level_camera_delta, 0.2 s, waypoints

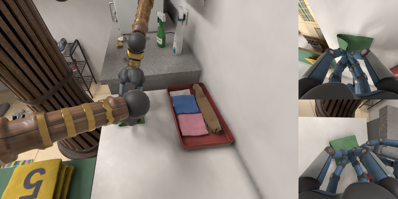R -134 520 405, -29 80 53, 74 -16 65, 3, tips 0 -13 176, 9 -2 173, 1 10 174, -11 3 174. L -133 520 472, -24 89 -40, 55 46 70, 2, tips 0 11 177, 13 -3 177, 1 -11 175, -11 1 176. Base. Camera 1419, -4 74 68, 100 5 0

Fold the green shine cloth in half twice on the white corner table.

R498499498499500500497t500513492i484501489m499482488r519497487 L499498501500500500498t500484490i476504484m499522485r522499484 B500500500
